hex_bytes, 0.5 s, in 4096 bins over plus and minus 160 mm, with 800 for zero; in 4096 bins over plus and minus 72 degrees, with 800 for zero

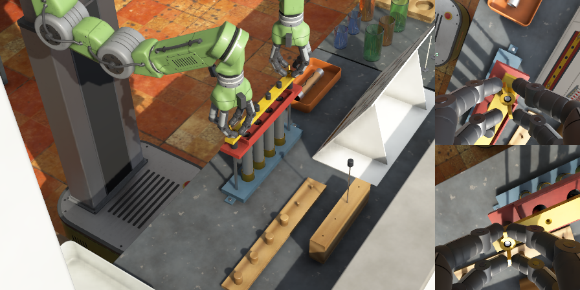R -33 1199 1247, -1 100 0, 85 0 52, 2, tips 18 -11 146, 18 7 145, -18 11 146, -18 -7 145. L 118 1198 1460, 0 100 0, 98 0 -19, 9, tips 18 12 146, 18 -13 147, -18 -12 146, -18 13 147. Base. Camera 2147, -4 71 70, 100 6 0

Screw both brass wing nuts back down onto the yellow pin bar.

7FE8018057FC7F4DABFFF8088167F18007DE7F58007E67EE80082F7EE7FE8067F97F77FBDBCF4A8008008008008008008008008008007F17FE800800800
